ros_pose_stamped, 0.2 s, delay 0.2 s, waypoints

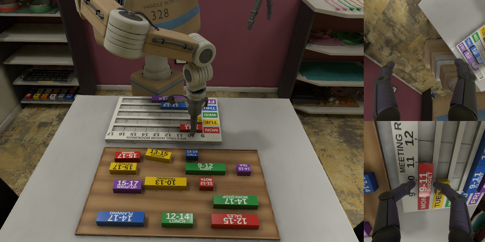R 360 -180 39, -13 10 -99, -63 76 16, 38, tips 0 -28 146, 0 27 146. L 339 242 291, 0 0 -100, 0 -100 0, 126, tips 0 75 146, 0 -74 147. Base. Camera 820 -766 661, -51 59 -63, 75 66 0
right_pose: {position: {x: 0.3598, y: -0.1796, z: 0.0390}, orientation: {x: 0.340, y: -0.937, z: -0.070, w: 0.043}}
right_gripper: {position: 0.0376}
right_thumb: {thumb_x: 0.0000, thumb_y: -0.0276, thumb_z: 0.1458}
right_index: {index_x: 0.0000, index_y: 0.0266, index_z: 0.1464}
left_pose: {position: {x: 0.3388, y: 0.2416, z: 0.2915}, orientation: {x: 1.000, y: 0.000, z: -0.001, w: 0.000}}
left_gripper: {position: 0.1261}
left_thumb: {thumb_x: 0.0000, thumb_y: 0.0746, thumb_z: 0.1460}
left_index: {index_x: 0.0000, index_y: -0.0741, index_z: 0.1465}
base: {forward: 0.0000, left: 0.0000, turn_left: 0.000}

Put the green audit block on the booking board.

right_pose: {position: {x: 0.3805, y: -0.1960, z: 0.0599}, orientation: {x: 0.340, y: -0.937, z: -0.070, w: 0.042}}
right_gripper: {position: 0.0390}
right_thumb: {thumb_x: 0.0000, thumb_y: -0.0277, thumb_z: 0.1460}
right_index: {index_x: 0.0000, index_y: 0.0272, index_z: 0.1465}
base: {forward: -0.0004, left: -0.0002, turn_left: -0.001}
